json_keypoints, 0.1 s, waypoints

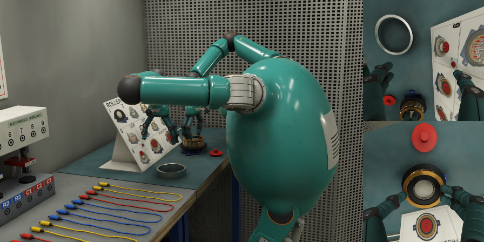R 379 -120 75, 0 0 -100, 7 100 0, 64, tips 0 -41 141, 12 40 141, -12 40 141. L 412 101 114, 0 0 -100, 100 0 0, 123, tips 0 71 146, 12 -69 147, -12 -70 146. Base. Camera -477 1485 577, 48 -84 -24, -87 -49 -3
{"right": {"points": [378.1, -120.3, 194.7, 375.9, -161.8, 74.5, 381.4, -77.9, 74.8], "thumb": [0.0, -41.1, 140.7], "index": [11.5, 40.1, 141.2], "middle": [-11.5, 40.1, 141.1]}, "left": {"points": [412.7, 101.1, 233.7, 484.1, 101.7, 113.6, 340.9, 101.1, 113.9], "thumb": [0.0, 70.7, 145.7], "index": [11.5, -69.5, 146.6], "middle": [-11.5, -69.8, 146.3]}, "base": [0.0, 0.0, 0.000]}

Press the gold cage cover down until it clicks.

{"right": {"points": [378.2, -120.7, 185.8, 375.8, -161.7, 65.6, 381.4, -78.3, 66.1], "thumb": [0.0, -41.2, 140.6], "index": [11.5, 39.6, 140.6], "middle": [-11.5, 39.9, 140.6]}, "left": {"points": [412.8, 101.2, 233.9, 484.7, 102.1, 113.8, 340.8, 100.5, 113.9], "thumb": [0.0, 71.2, 146.0], "index": [11.5, -69.9, 146.5], "middle": [-11.5, -69.9, 146.7]}, "base": [0.1, 0.2, 0.000]}
